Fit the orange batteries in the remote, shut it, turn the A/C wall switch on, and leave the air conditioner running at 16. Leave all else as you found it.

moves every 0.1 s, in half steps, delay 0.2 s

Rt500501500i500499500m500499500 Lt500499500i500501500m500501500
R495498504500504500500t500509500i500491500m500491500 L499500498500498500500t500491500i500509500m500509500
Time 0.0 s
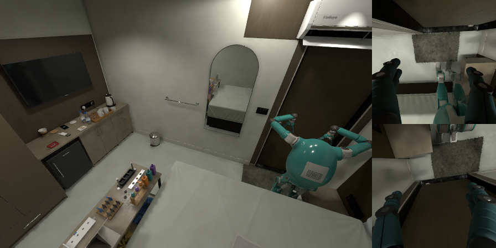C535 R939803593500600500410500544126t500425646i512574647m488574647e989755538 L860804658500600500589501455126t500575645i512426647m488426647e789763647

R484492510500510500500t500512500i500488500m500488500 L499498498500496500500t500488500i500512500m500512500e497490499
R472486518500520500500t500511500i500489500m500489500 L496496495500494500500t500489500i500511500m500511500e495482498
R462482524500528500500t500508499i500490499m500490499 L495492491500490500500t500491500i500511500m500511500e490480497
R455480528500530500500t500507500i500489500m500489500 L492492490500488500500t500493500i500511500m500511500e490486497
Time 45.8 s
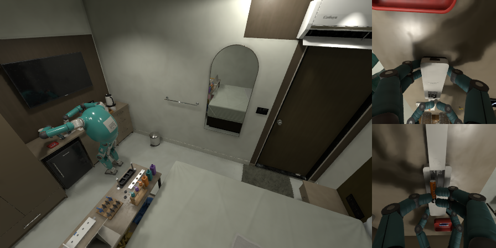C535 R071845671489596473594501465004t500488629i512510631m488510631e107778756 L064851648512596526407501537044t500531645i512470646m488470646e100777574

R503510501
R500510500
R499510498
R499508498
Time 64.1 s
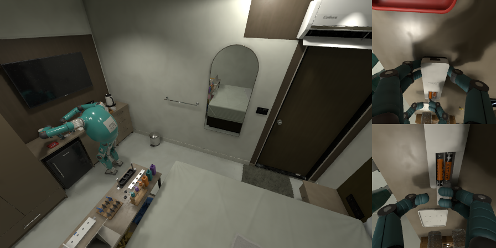C535 R082848682507597521407499536016t500483629i512515630m488515630e105778738 L064851648512596526407501537044t500532645i512471646m488471646e100777574

R496506489
R498504494500500500500
R501502497
R503500503
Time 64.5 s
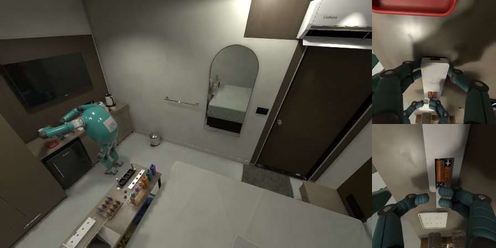C535 R081849680508597521407499536016t500483629i512515630m488515630e105778736 L064851647511596526407501537044t500532645i512471646m488471646e100777574

R505500509
R503494508i500500501
R500488500
R495492491
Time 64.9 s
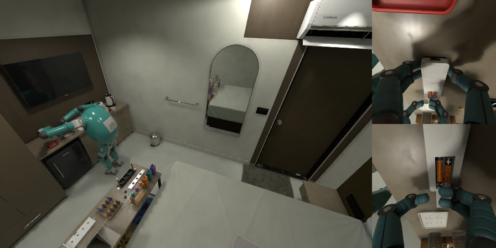C535 R082849682507597521407499536016t500483629i512516630m488515630e105778738 L064851648512596526407501537044t500532645i512471646m488471646e100777574

R491500486
R492506490i500500499
R495512493
R499516496
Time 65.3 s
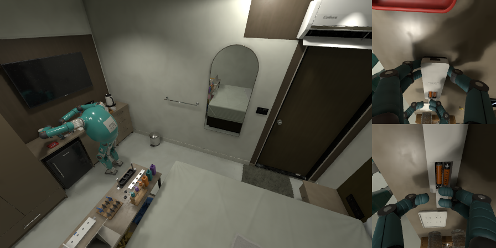C535 R081848679508597521407499536016t500483629i512516631m488515630e105778735 L064851648512596527407501537044t500532645i512471646m488471646e100777575

R499514498
R500514500i500501502
R500512500
Ri500502503
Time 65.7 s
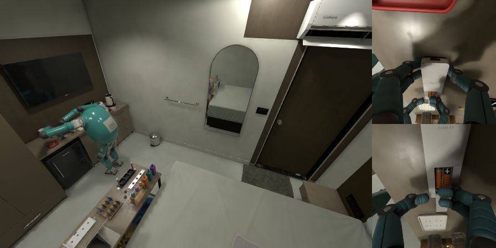C535 R080851679507597521407499536015t500483629i512514629m488515630e105779734 L064851648511596527407501537044t500532645i512471646m488471646e100777574

hold
R502506499i500504504
hold
Ri500504505
R502498499i500505505
R503488503502502499500e499486503
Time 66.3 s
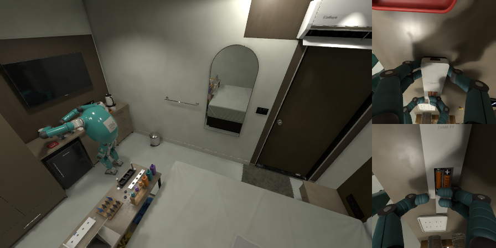C535 R080851679507598521407499536015t500483629i512514629m488515630e105779734 L064851648511596527407501537044t500532645i512471646m488471646e100777574

R505476513502506499500e496480512
R509466525502508499500i500501501e497478527
R517472543503510501500i500498498e499482547
R524484562504512501500e501486563
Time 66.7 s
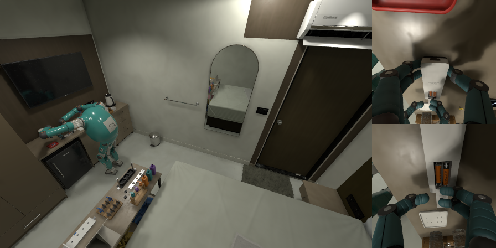C535 R082846681508597522408499539017t500483629i512518633m488515630e105776737 L064851648512596526407501537044t500532645i512471646m488471646e100777574

R528500569504514501500 Li500517496m500518495
R526512563504514501500
R518514545503510501500i500499499
R511516526
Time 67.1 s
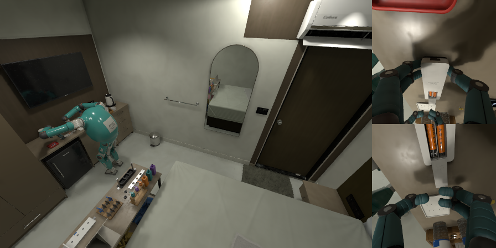C535 R087845695509597524413496548016t500483629i512516631m488515630e106775751 L064851648512596526407501537044t500532645i512471646m488471646e100777574

R504510511502502499500
hold
R500502500
hold
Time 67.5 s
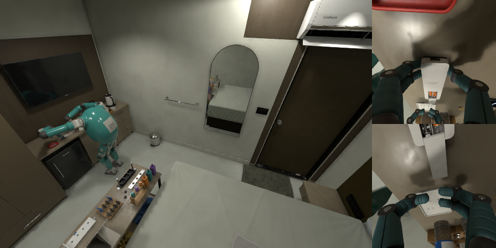C535 R089847699509597524414496550016t500483629i512516631m488515630e106776755 L064851648512596526407501537044t500532645i512471646m488471646e100777574

hold
R500508500
R499520503
R498524501
R499522496
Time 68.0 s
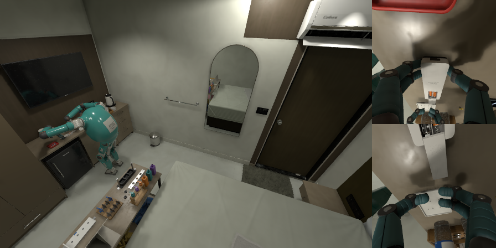C535 R089849699509597524414496550016t500483629i512516631m488515630e107777754 L064851648512596526407501537044t500532645i512471646m488471646e100777574

R497514491
R495506485
R491500480
R490498476
